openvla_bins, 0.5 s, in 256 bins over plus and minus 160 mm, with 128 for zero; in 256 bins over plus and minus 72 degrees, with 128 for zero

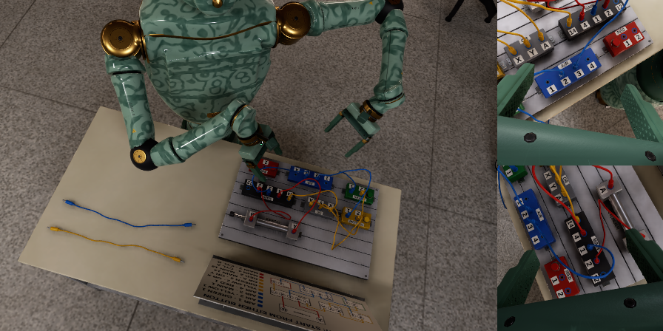R 65 -3 1125, 43 61 67, -48 78 -39, 93. L 286 -77 1186, -57 62 55, -54 -78 32, 94. Base. Camera 2083, 9 -42 -90

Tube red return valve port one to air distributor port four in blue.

105 140 128 136 127 156 217 89 141 106 128 129 128 217 128 128 128
